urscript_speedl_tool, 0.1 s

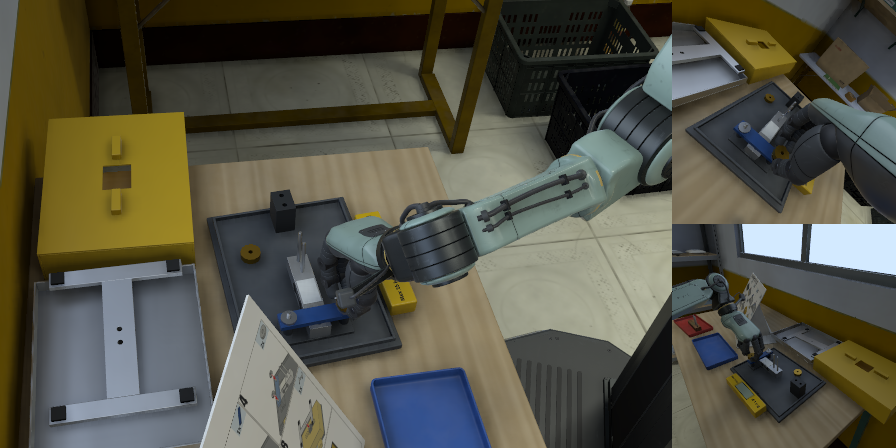R 84 875 663, -1 100 -1, -43 0 90, 20, tips 20 37 148, 31 77 150, 8 76 149, -14 51 67. Base. Camera 951, 6 74 67, 100 -8 0

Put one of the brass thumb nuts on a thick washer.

speedl(in_tool([0.000, 0.000, 0.000, -0.01, -0.01, -0.10]), a=5)
rq_move(240)
set_thumb([-0.005, -0.051, 0.010])
set_index([0.005, 0.036, 0.006])
set_middle([0.000, 0.025, 0.005])
set_ring([0.000, 0.000, 0.000])
set_base([0.000, 0.000, 0.00])
